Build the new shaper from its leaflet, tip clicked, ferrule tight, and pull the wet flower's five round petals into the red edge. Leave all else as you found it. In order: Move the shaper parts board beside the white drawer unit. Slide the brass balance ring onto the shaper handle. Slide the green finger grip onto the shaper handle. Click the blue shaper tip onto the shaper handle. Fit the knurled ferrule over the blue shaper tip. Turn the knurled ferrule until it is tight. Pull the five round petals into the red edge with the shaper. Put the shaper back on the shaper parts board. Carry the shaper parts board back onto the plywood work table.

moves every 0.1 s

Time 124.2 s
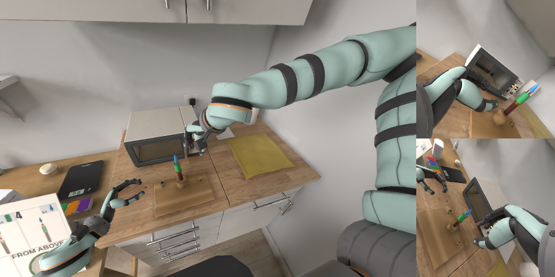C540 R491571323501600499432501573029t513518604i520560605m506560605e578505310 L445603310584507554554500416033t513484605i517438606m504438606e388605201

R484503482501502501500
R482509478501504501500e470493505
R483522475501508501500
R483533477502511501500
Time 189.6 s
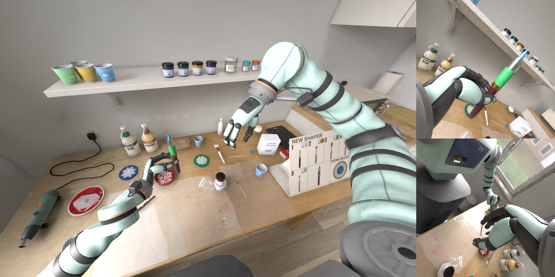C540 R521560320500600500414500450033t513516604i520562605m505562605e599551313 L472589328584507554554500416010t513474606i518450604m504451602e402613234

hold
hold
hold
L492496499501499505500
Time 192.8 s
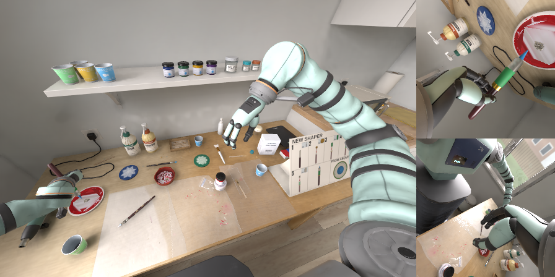C540 R521559320500600500414500450033t513516604i520562605m505562605e600551312 L357625329408534521470475408010t513474606i518450603m504452601e371564238

L497511499499500501500
L499504499
L501501499
L501499499
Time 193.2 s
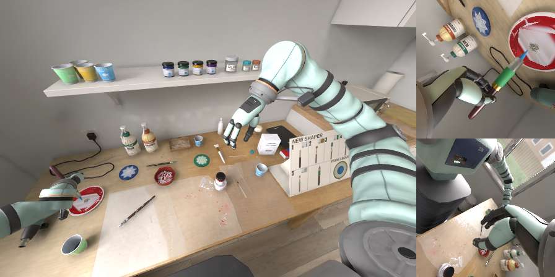C540 R521559320500600500414500450033t513516604i520562605m505562605e599551313 L356627329408534521470475408010t513474606i518450603m504452601e371567239

hold
hold
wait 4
L496503505
L491508511
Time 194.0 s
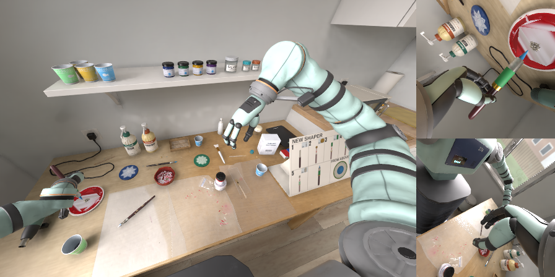C540 R521559320500600500414500450033t513516604i520562605m505562605e599551313 L355628330408534520470475408010t513474606i518450603m504452601e372567240

L490510513
L489509513
L489509512
L490510512
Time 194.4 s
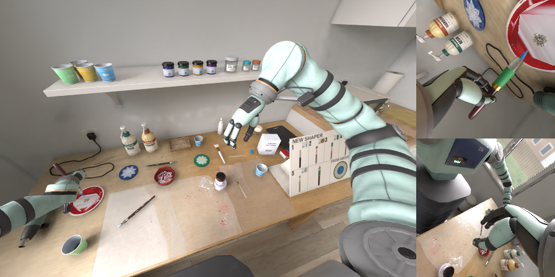C540 R521559320500600500414500450033t513516604i520562605m505562605e600551312 L350634337408534520470475408010t513474606i518450603m504452601e375571245

L490510512
L491509511
L494507507
L498504502
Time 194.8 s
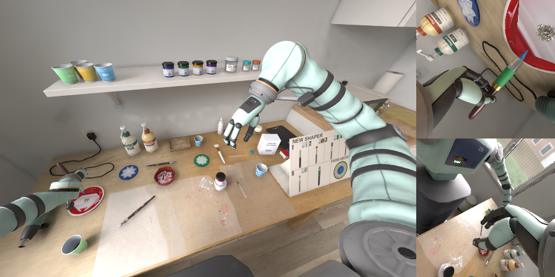C540 R521559319500600500414500450033t513516604i520562605m505562605e600551312 L346638341408534520470475408010t513474606i518450603m504452601e379575250

L501503499
L500502499
L499500501
L498499502
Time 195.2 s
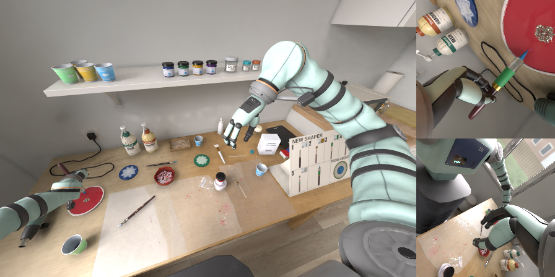C540 R521559319500600500414500450033t513516604i520562605m505562605e600551313 L345639342408534521470475408010t513474606i518450603m504452601e380576250

L497498504
L495498506
L495498506
L495497506
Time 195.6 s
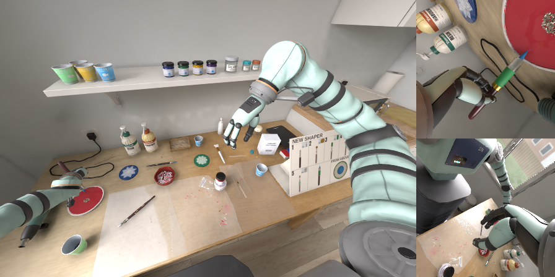C540 R521559319500600500414500450033t513516604i520562605m505562605e599551312 L343639345408534520470475408010t513474606i518450603m504452601e381577253

L496497505
L497498503
L498498502
hold
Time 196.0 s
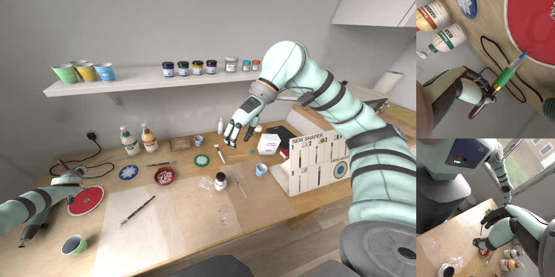C540 R521559319500600500414500450033t513516604i520562605m505562605e600551312 L342639347408534521470475408010t513474606i518450603m504452601e383577255

L500496499
L501494499
L502492497
L503492494e496492497
